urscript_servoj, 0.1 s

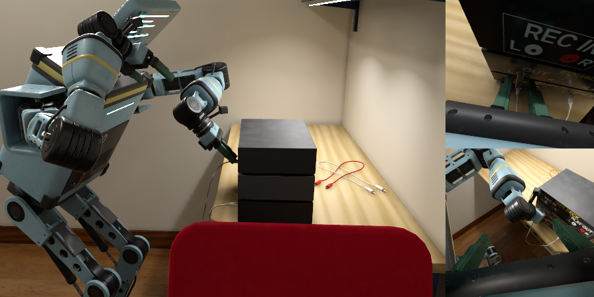R joints 120 42 -29 132 -74 89 22, 354 -106 387, 32 70 -63, 94 -33 12, 110. L joints 131 17 -102 114 -126 93 111, 538 45 114, 66 14 -74, 21 -98 0, 26. Torso joints 329. Base. Camera 856 -1131 551, -27 91 -32, 96 28 -1
servoj([2.1027, 0.7346, -0.5044, 2.3022, -1.2847, 1.5615, 0.3847]) # right
rq_move(0) # right
servoj([2.2949, 0.2916, -1.7740, 1.9858, -2.1915, 1.6191, 1.9353]) # left
rq_move(195) # left
set_torso([0.329])
set_base([0.000, 0.000, 0.0000])

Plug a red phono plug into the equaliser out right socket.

servoj([2.3166, 0.2984, -1.7469, 2.0348, -2.1608, 1.6535, 1.9479]) # left
rq_move(188) # left
